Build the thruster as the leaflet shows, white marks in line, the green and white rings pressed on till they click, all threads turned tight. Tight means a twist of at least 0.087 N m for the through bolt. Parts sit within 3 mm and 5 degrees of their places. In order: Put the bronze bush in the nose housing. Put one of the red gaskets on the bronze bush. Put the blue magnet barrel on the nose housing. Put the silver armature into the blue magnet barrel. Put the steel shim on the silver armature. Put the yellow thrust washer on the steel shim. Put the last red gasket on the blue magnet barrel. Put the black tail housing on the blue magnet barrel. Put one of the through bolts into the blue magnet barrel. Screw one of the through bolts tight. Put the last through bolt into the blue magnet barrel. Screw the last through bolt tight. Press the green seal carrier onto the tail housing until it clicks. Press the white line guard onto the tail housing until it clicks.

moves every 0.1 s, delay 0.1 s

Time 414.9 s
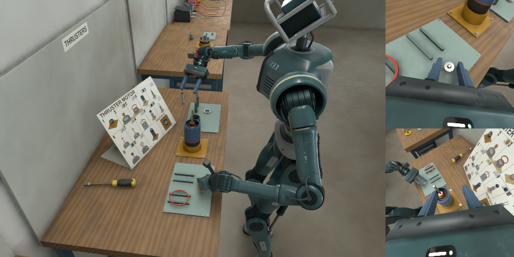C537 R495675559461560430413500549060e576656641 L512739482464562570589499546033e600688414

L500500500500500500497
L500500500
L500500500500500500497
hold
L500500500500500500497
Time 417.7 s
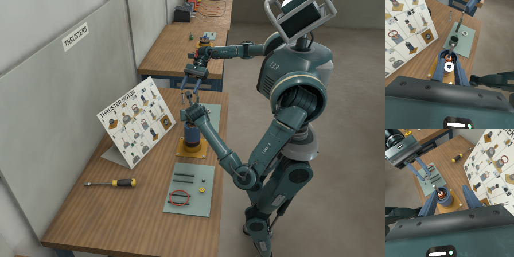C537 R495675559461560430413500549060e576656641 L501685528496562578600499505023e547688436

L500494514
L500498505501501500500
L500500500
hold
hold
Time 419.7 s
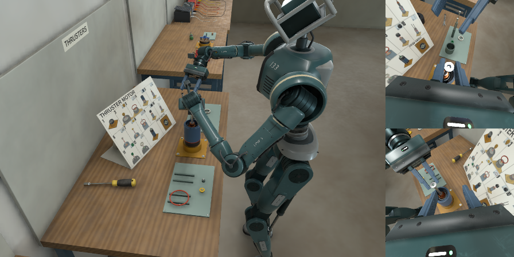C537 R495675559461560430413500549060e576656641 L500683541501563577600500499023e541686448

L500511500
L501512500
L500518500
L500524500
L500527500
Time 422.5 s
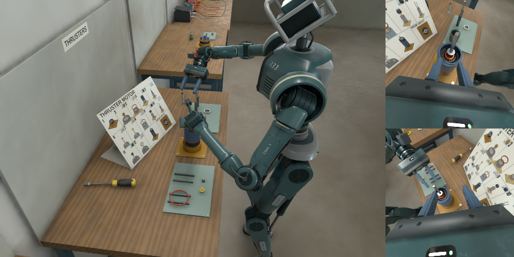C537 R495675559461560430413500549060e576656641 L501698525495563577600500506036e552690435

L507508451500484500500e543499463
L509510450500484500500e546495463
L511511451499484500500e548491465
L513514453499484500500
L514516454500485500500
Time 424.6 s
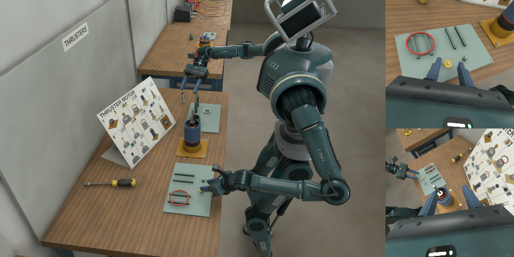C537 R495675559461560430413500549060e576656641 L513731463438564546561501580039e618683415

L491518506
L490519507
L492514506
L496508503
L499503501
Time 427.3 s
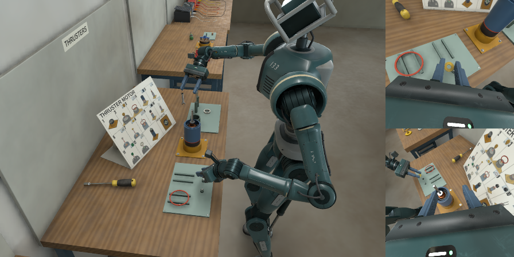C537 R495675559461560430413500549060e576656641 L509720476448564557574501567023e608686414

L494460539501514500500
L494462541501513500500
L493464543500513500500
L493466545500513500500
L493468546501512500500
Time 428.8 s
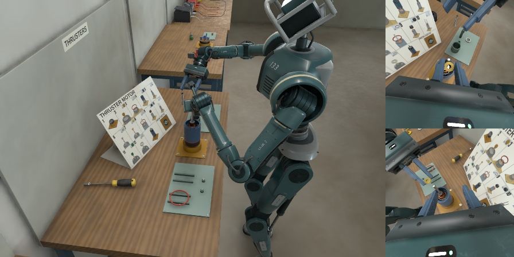C537 R495675559461560430413500549060e576656641 L501681535486564575598500519023e547690444

hold
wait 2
L498501507
L497502514500500501500
L497503516
L497504512501500501500
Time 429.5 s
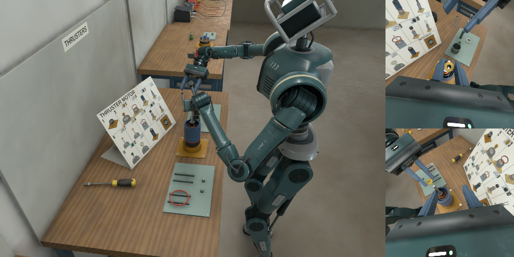C537 R495675559461560430413500549060e576656641 L501682538485564576598501519023e546690446

L499503506
L500502502
hold
L500500500
hold
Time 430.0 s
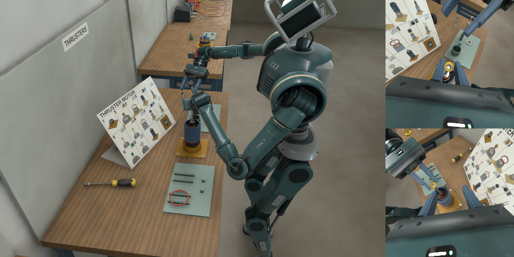C537 R495675559461560430413500549060e576656641 L500683541485563576598501519023e546690448

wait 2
L500504500
L499508500
L500511500
L500512500
L500517500
L500523500
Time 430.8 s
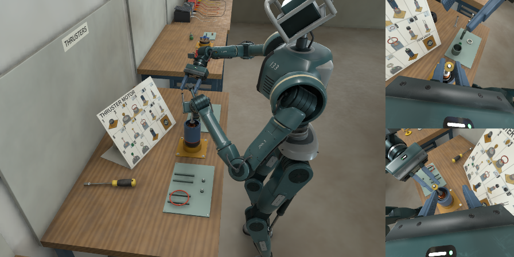C537 R495675559461560430413500549060e576656641 L500687541485563576598501519023e548691447

L501525500
L501524499e512507499
L500520499
L500516500
L501508500
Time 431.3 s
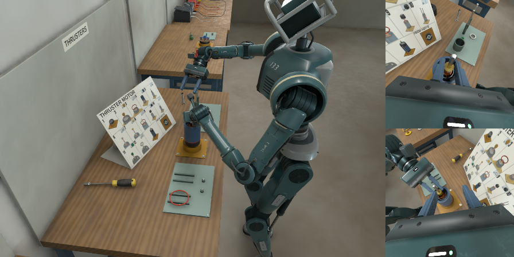C537 R495675559461560430413500549060e576656641 L500699541485563576598501519023e553694446

hold
L500502500499500500500
hold
hold
L501502499499500499513
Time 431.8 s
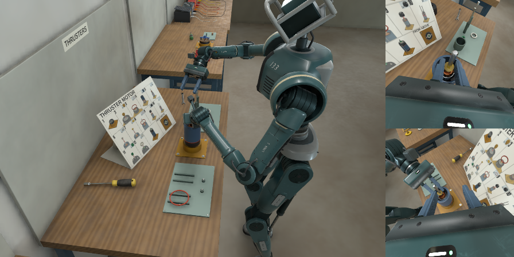C537 R495675559461560430413500549060e576656641 L500701541484563576598502519023e554695446

hold
L500500500
hold
hold
hold
L500491497
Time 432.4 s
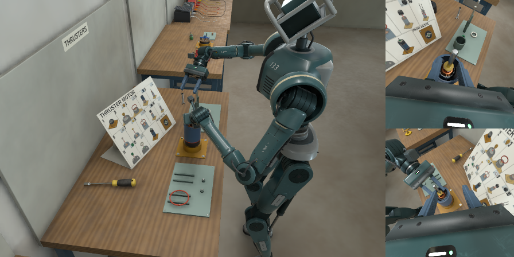C537 R495675559461560430413500549060e576656641 L500702541485564576598501519036e554695446

L501484491
L503487478
L504496466500498500500
L501503457501493500500
L498507452501487500504e532501466
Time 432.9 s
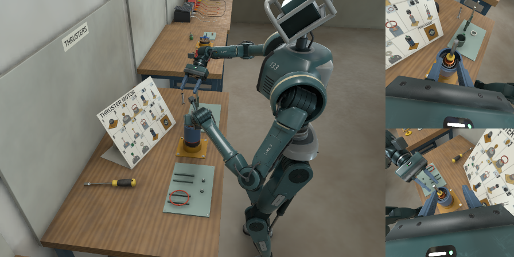C537 R495675559461560430413500549060e576656641 L501697530483563575598502521036e555693439

L496510448500484500500e537500467
L494511447500483500511e537496468
L494512447500483500500e536493470
L494513447500483500514e537492473
L494514448500484500500e535491477
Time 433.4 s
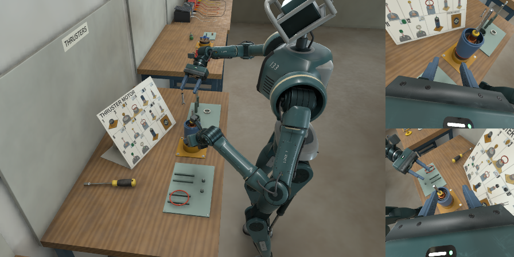C537 R495675559461560430413500549060e576656641 L499703502461563567587501549056e574692421

L493515448500484500515e534490481
L493517448500484500500e533491486
L492519448500483500518
L492522449500483500500
L492525452499483500513
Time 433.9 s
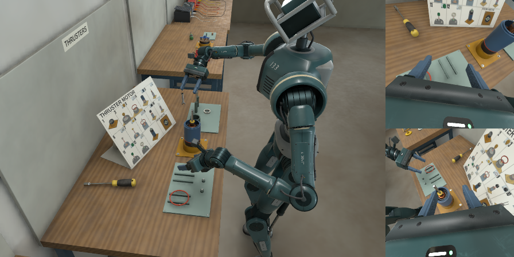C537 R495675559461560430413500549060e576656641 L495712474443562553568500573089e592687412

L492530456499483500500
L491533461500483500500
L492531471500485500500
L494525482500489500500
L497515492500494500500
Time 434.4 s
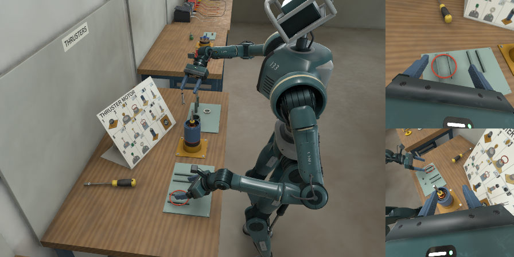C537 R495675559461560430413500549060e576656641 L491727454430563535544500590097e602689416

hold
hold
hold
hold
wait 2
L497507502
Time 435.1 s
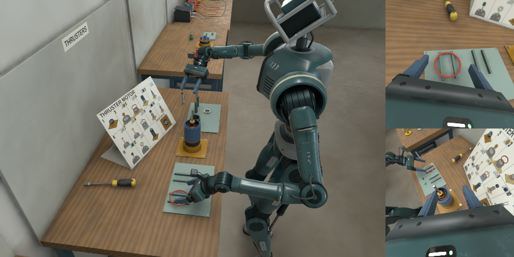C537 R495675559461560430413500549060e576656641 L490730453429562532541500591097e603691419

L493513503
L492516504
L492516503
L493514503
L495510502
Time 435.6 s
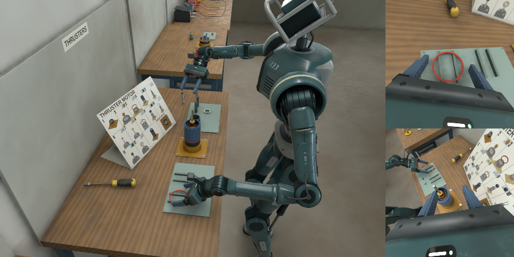C537 R495675559461560430413500549060e576656641 L486737454429562532541500591097e599693421

L498505501
hold
hold
L500500500500500500497
hold
hold
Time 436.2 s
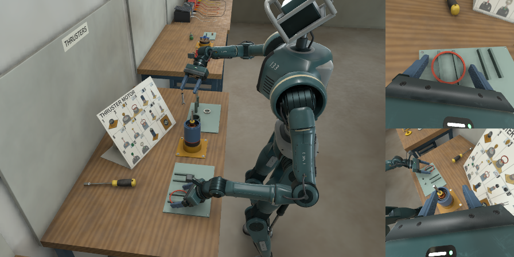C537 R495675559461560430413500549060e576656641 L485739455429562532542500591094e598694422

L500500500500500500497
hold
L500500500500500500497
hold
L500500500500500500497
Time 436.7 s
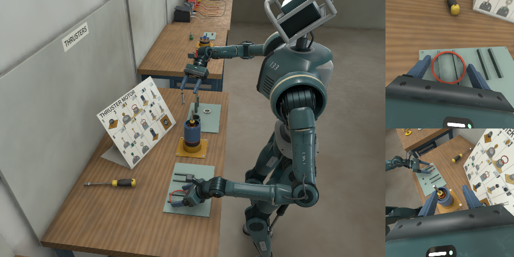C537 R495675559461560430413500549060e576656641 L485739455429562532542500591088e598694422

hold
L500500500500500500497
hold
L500500500500500500497
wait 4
L500491501
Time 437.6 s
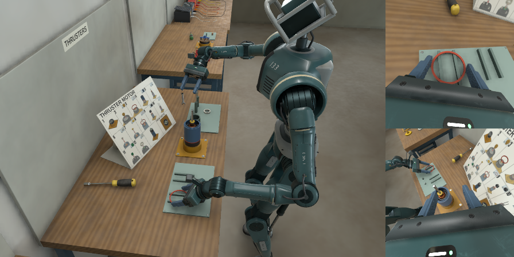C537 R495675559461560430413500549060e576656641 L485739455429562532542500591082e598694422

L500482504500501500500
L499475512500504500500
L498470520500507500500
L496464528500509500500
L496461533501510500500
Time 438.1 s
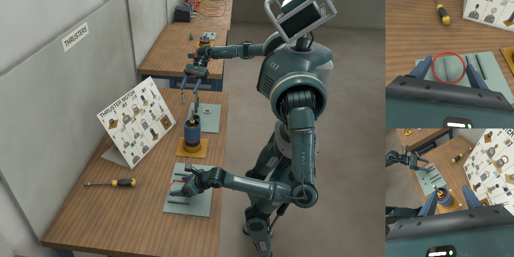C537 R495675559461560430413500549060e576656641 L485727461431562537548500588082e596693420

L497461535501510500500
L498461537500511500500
L498463538500511500500
L498464540500511500500
L499466541500511500500
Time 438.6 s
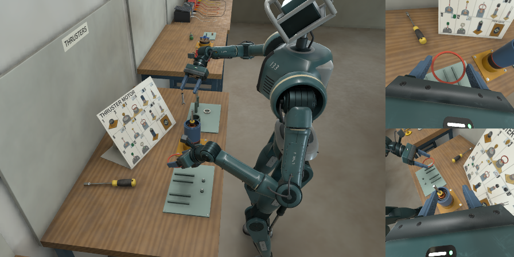C537 R495675559461560430413500549060e576656641 L484706480440562550564500577082e583693420

L501466542500511500500
L502469542501511499500
L503470544501511500500
L505473546500512500500
L508475547500512500500
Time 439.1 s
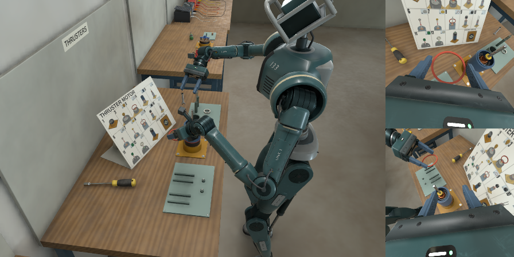C537 R495675559461560430413500549060e576656641 L485689503451562561578500562082e564693427

L511479547500513500500
L514483548500513500500e476498530
L519488549501514500500e481499531
L523494548501514500500e487500528
L524502541500512500500e493501522
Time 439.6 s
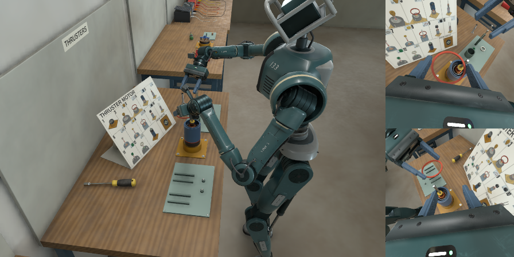C537 R495675559461560430413500549060e576656641 L492680529468562571591500541082e550691442

L522509532500510500500e500503516
L514519519500506500500e508506506
L505527506e514508498
L500530500e515508494
L499530499e514507494
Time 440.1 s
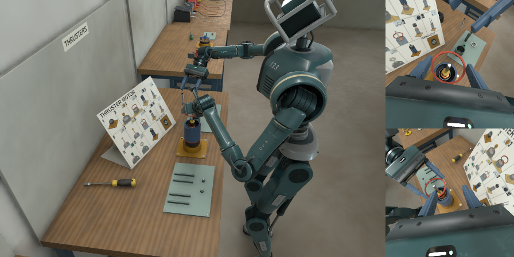C537 R495675559461560430413500549060e576656641 L500689541476563574595500530082e551693449

L499529500e513506495
L500525500e511505496
L500515499e507503498
hold
hold
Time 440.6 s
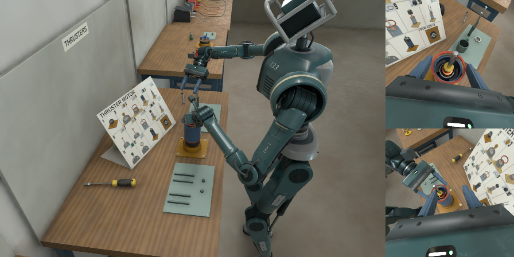C537 R495675559461560430413500549060e576656641 L499700541476563574595500530082e557696446

hold
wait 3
L500504501
L501509501
L501509500
L500506499
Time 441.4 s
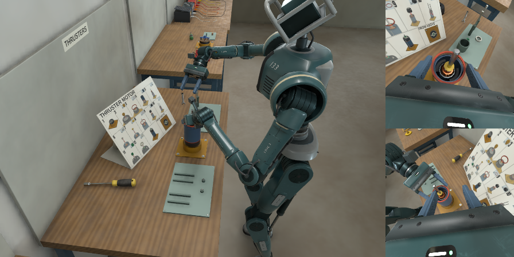C537 R495675559461560430413500549060e576656641 L500703541476563574595500530082e557696446

L500505500
L500505500
L500503500
hold
hold
L500503500500501500508
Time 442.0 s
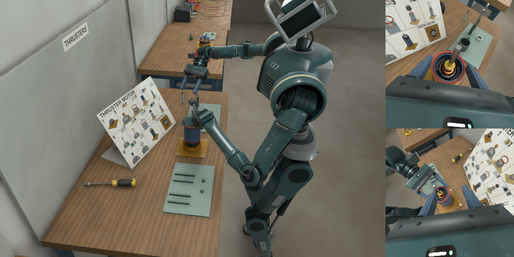C537 R495675559461560430413500549060e576656641 L499704541476562575595500530082e558697446

hold
L500502500
hold
L500496500
L500491500
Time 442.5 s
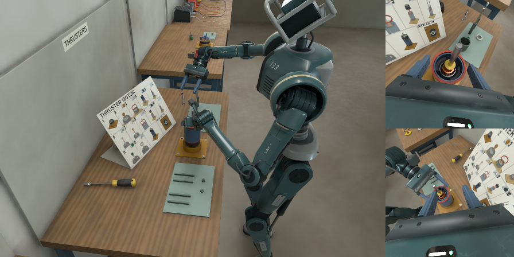C537 R495675559461560430413500549060e576656641 L500705541477562575596500529090e558697446

L500491500500500500497
L500495500500500500496
L500499500500500500497
hold
L500500500500500500497
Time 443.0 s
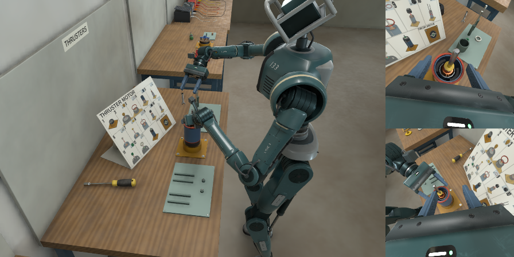C537 R495675559461560430413500549060e576656641 L499702541477562575596500530084e557696446

hold
L500500500500500500497
hold
L500500500500500500497
hold
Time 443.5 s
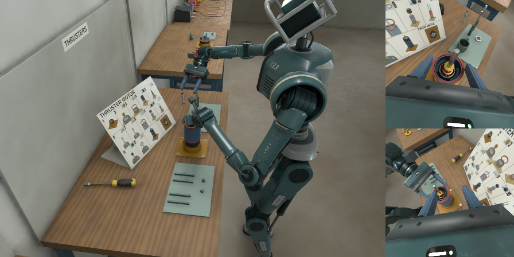C537 R495675559461560430413500549060e576656641 L499702541477562575596500530075e557696446

L500503500
L500508500
L501512500
L501514500
L501515499
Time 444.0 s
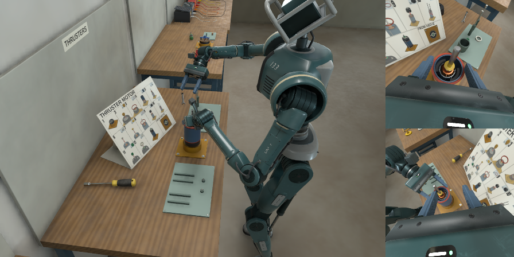C537 R495675559461560430413500549060e576656641 L500704541476561576596501529075e558696446

hold
hold
L499503499
L500494497
L502486490
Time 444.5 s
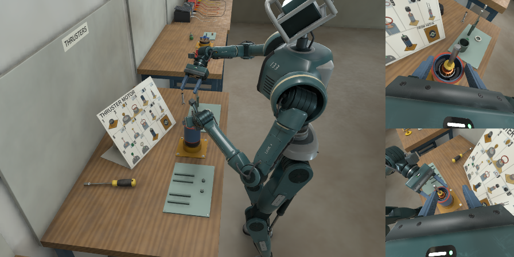C537 R495675559461560430413500549060e576656641 L500704541477562575596500529075e559697445

L505482480
L507484470500499500500e508497478
L506487465502498500500e515497473
L495487461506496502500e519496469
L484486460510494504500e520495470
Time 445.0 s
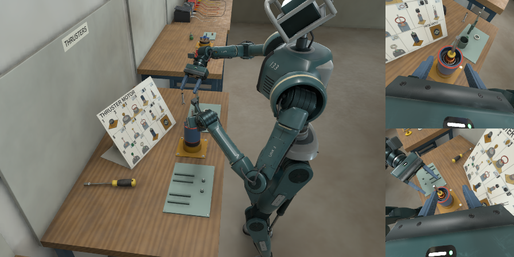C537 R495675559461560430413500549060e576656641 L502696527475560576595500532075e561695436

L480490464509494504500
L483495473507495503500
L490498486
hold
hold
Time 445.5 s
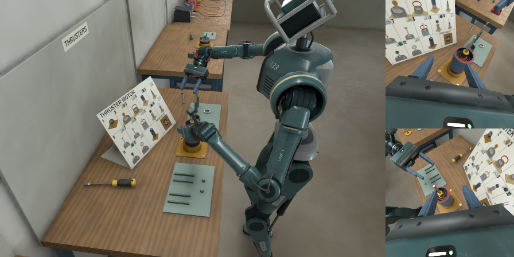C537 R495675559461560430413500549060e576656641 L495692513466549580592500539075e568693425

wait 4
L500500501
hold
hold
hold
B499499501
B499497503
